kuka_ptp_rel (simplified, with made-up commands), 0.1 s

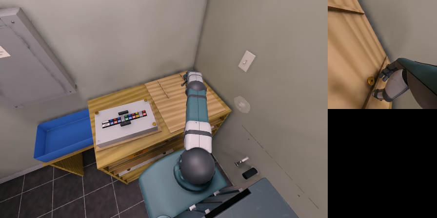R joints 32 84 39 15 -35, 724 -426 50, -4 -38 -92, 100 -9 -1, 36, tips 15 22 125, 21 72 125, 4 72 125. Torso joints 748. Base. Head -24 54. Camera 7 142 870, 54 -24 -81, -41 -91 0

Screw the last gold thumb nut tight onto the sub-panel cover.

PTP_REL {A1 -0.01, A2 -0.03, A3 0.05, A4 -0.02, A5 0.00}
